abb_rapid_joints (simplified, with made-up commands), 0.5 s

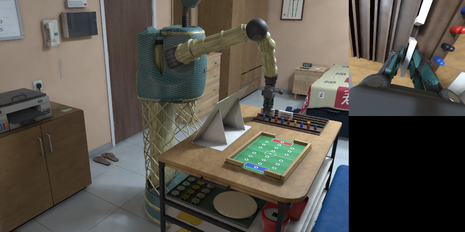R joints 113 7 47 107 105 47 98, 622 96 63, 0 0 -100, -22 -98 0, 26. Torso joints 726. Base. Camera 827 -1996 749, -37 86 -34, 92 39 -1
MoveAbsJ [112.9,7.2,47.2,107.5,105.2,47.1,98.0], v10, fine, tool0;
g_MoveTo 26.3;
Set_torso [726.0];
Set_base [0.0,0.0,0.0];

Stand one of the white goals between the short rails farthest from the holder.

MoveAbsJ [113.0,7.3,47.2,107.5,105.3,47.2,97.9], v10, fine, tool0;
g_MoveTo 0.3;
